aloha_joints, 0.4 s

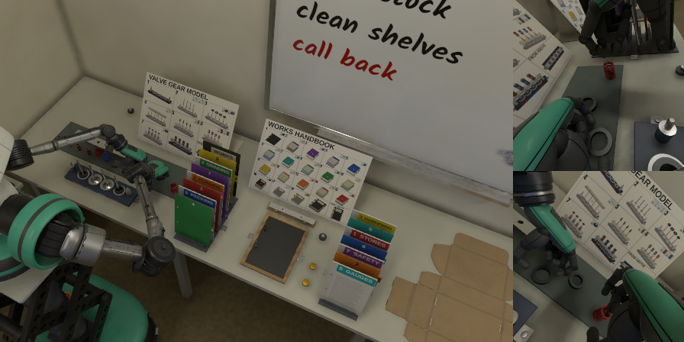R joints 37 47 -54 110 26 -64 49, 496 -157 101, 0 1 -100, 99 11 1, 32, tips 15 14 109, 15 80 110, 7 44 74, -10 40 66, -22 39 59. L joints 51 4 -50 44 73 -61 -33, 524 -39 26, -35 -13 -93, -54 84 8, 33, tips 15 -14 109, 15 -79 110, 6 -44 74, -10 -40 66, -22 -39 59. Torso joints 297. Base. Camera -273 -937 1576, 54 25 -80, 46 -89 3
[0.897, 0.075, -0.867, 0.768, 1.267, -1.073, -0.568, 0.34, 0.015, -0.014, 0.109, 0.015, -0.079, 0.110, 0.006, -0.044, 0.074, -0.010, -0.040, 0.066, -0.022, -0.039, 0.059, 0.641, 0.826, -0.938, 1.911, 0.461, -1.122, 0.861, 0.34, 0.015, 0.014, 0.109, 0.015, 0.080, 0.110, 0.007, 0.044, 0.074, -0.010, 0.040, 0.066, -0.022, 0.039, 0.059, 0.297, 0.000, 0.000, 0.000]

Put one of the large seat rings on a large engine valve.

[0.904, 0.055, -0.866, 0.729, 1.268, -1.057, -0.593, 0.34, 0.015, -0.013, 0.109, 0.015, -0.079, 0.110, 0.006, -0.044, 0.074, -0.010, -0.040, 0.066, -0.021, -0.039, 0.059, 0.642, 0.826, -0.939, 1.911, 0.460, -1.122, 0.859, 0.33, 0.015, 0.014, 0.109, 0.015, 0.080, 0.110, 0.007, 0.043, 0.073, -0.010, 0.040, 0.066, -0.021, 0.039, 0.059, 0.297, 0.000, 0.000, 0.000]
